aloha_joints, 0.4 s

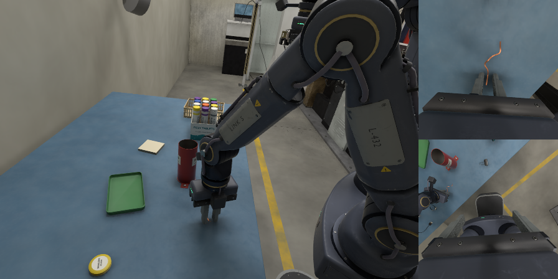R joints -50 24 -8 70 -12 100 42, 377 -2 382, 0 0 -100, 0 -100 0, 110. L joints 7 29 -8 115 -28 35 -22, 402 293 15, 0 0 -100, -53 -85 0, 19. Torso joints 524. Camera 162 660 504, 51 -70 -50, -77 -63 9
[0.122, 0.510, -0.137, 2.000, -0.495, 0.604, -0.388, 0.17, -0.878, 0.418, -0.136, 1.219, -0.203, 1.747, 0.734, 1.00, 0.524]

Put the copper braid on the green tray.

[0.123, 0.520, -0.139, 2.001, -0.499, 0.591, -0.384, 0.00, -0.877, 0.418, -0.136, 1.218, -0.203, 1.748, 0.734, 1.00, 0.524]
